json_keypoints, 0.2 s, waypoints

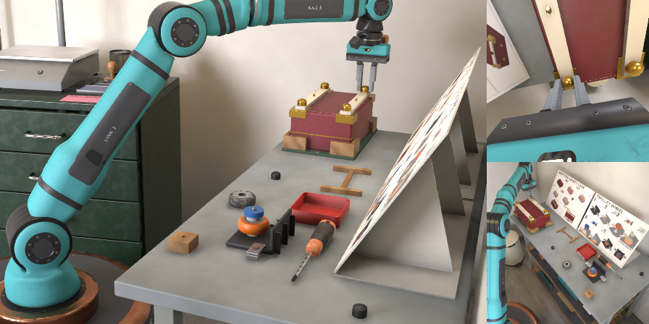R 380 848 933, 0 0 -100, -92 -39 0, 22. Camera 1404 -649 1329, -67 67 -33, 70 71 1
{"arm": {"points": [380.6, 848.1, 1053.4, 399.7, 855.8, 933.3, 360.8, 839.4, 933.5]}}

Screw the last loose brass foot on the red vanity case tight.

{"arm": {"points": [379.8, 848.6, 1053.9, 389.7, 845.5, 933.9, 370.2, 849.9, 933.9]}}
